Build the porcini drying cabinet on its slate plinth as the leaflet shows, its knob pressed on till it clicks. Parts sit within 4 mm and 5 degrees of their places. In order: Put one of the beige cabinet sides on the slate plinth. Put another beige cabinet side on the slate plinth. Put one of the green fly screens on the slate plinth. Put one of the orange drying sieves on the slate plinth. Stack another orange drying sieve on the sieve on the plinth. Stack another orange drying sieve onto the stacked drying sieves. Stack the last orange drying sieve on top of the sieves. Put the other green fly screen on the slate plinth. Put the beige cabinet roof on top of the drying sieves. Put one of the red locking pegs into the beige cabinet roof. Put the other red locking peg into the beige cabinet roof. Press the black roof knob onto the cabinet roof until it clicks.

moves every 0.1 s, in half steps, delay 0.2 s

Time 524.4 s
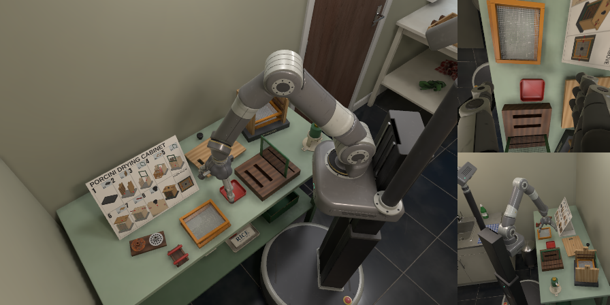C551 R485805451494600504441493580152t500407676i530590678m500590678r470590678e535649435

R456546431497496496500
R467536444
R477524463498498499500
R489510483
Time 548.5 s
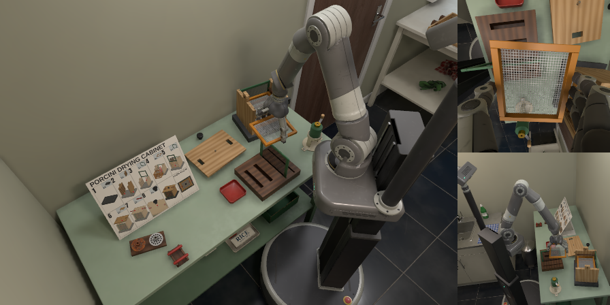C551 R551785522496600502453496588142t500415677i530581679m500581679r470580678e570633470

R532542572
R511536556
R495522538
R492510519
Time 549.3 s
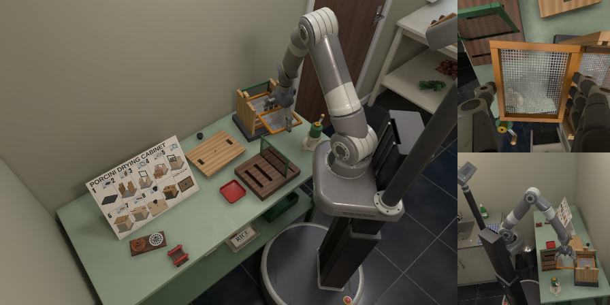C551 R560795545498600500455499590142t500415677i530581679m500581679r470580678e568645489

hold
hold
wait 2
R496500507498502499500
R491498516499502497500
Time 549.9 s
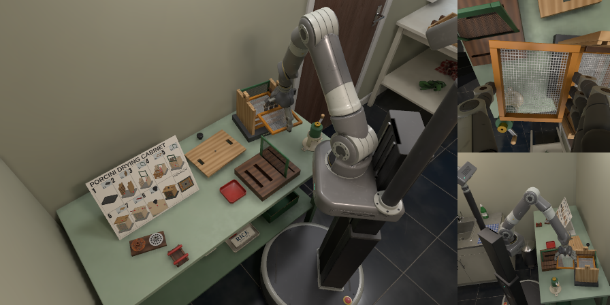C551 R560795545498600500455499590142t500415676i530580678m500580679r470580678e568645488

R489500524
R487500529
R484500539
R477498551
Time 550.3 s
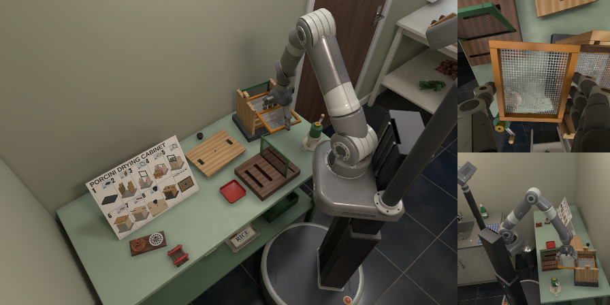C551 R558794548499600500456500590142t500415676i530580678m500580679r470580678e566646489

R473500558
R471500557
R471500557
R474500557
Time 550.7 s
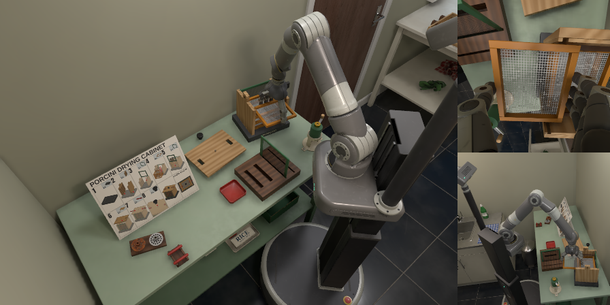C551 R554795559499600499456500590142t500415676i530580678m500580679r470580678e564652494

R477504551
R478506545
R482508533
R488508523
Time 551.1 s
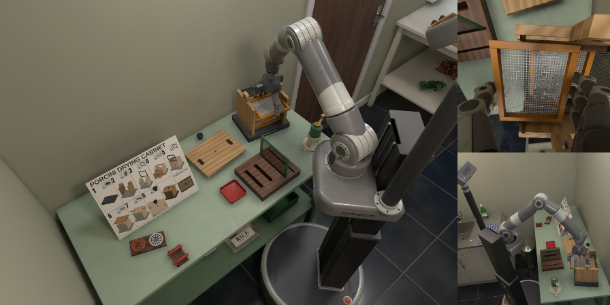C551 R548795571499600499456501590142t500415676i530580678m500580679r470580678e561659500

R494504511
R498500504
hold
hold
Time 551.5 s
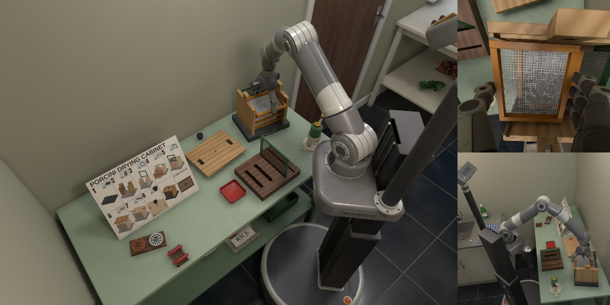C551 R545797577499600500456500590142t500415676i530580678m500580679r470580678e559664503

Rt500520504i500490502m500490502r500488503
R501500498t500507502i500497501m500497501r500496501
Rt500499500i500501500m500501500r500501500
Rt500498500i500502500m500502500r500502500
Rt500497500i500503500m500503500r500503500
Rt500497500i500504500m500504500r500504500
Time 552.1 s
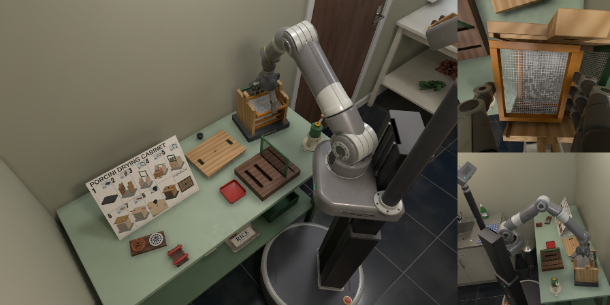C551 R545797576499600500456500590145t500413676i530581678m500581679r470581678e559663503

Rt500496500i500505500m500505500r500506500
Rt500498500i500504500
Rm500502500
Rm500501500
R500500500502500501500t500501500
R501494498507500504500
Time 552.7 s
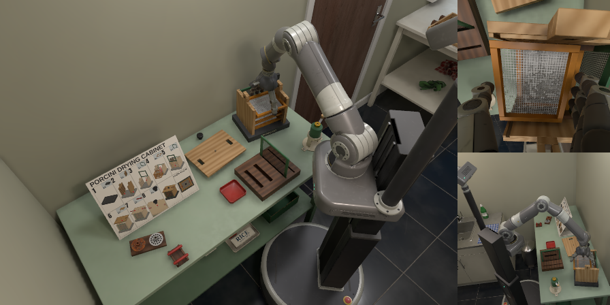C551 R545797576499600500456500590152t500409675i530588678m500588678r470589678e559663503

R502486496514500508500
R505480491522500510500
R504478488526500511500
R502476488529500513500
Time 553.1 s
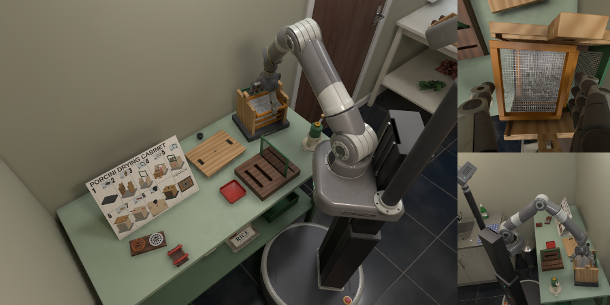C551 R545794576494599510456488589152t500409676i530588678m500589678r470589678e562657499

R506476489531500514500
R507476488529500513500
R508478486527500512500
R507482488526500511500
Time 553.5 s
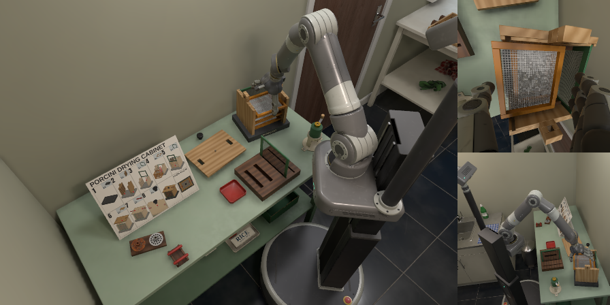C551 R546790574485594529459467585152t500409676i530588678m500589678r470589678e570648494

R506486489522500510500
R501486498518500509500
R492490514511498506500
R487496525
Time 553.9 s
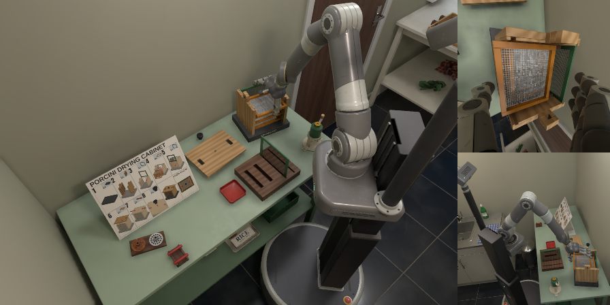C551 R547786572478586546462449577152t500409676i530588678m500589678r470589678e587643494

R484500525501500503500
R487502525
R491500525
R492500519
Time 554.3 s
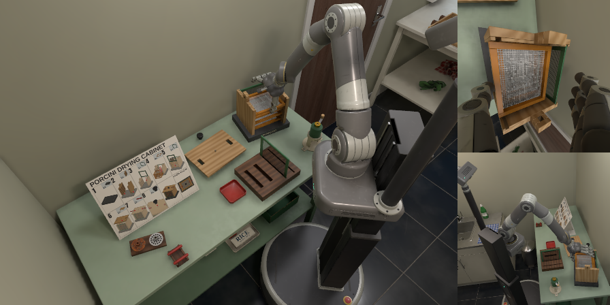C551 R544785578476584549463445575152t500409675i530588678m500589678r470589678e590644497

R493500510
hold
hold
hold
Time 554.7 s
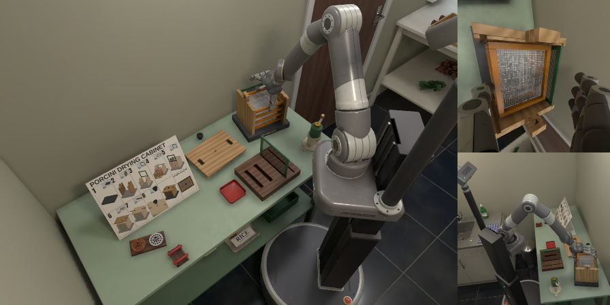C551 R542785580476584549463445575152t500409675i530588678m500589678r470589678e588646498

hold
R505484491
R510468481
R508468472496506500500
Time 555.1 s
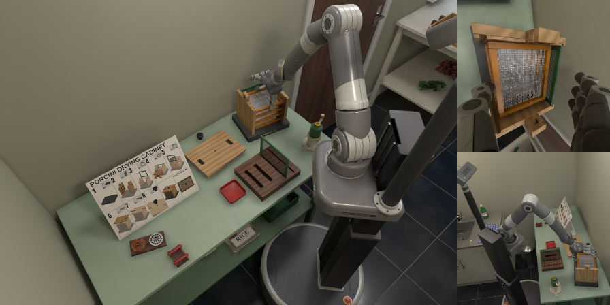C551 R543784580475584549463445575152t500409675i530588678m500589678r470589678e589644497

R504480468492510502500t500505501i500496500m500496500r500496500
R497490467489514503500t500513501i500488500m500488500r500488500
R500498466487518502500t500512500r500488500
R499498463487518502500t500510499i500489499m500490499r500489499
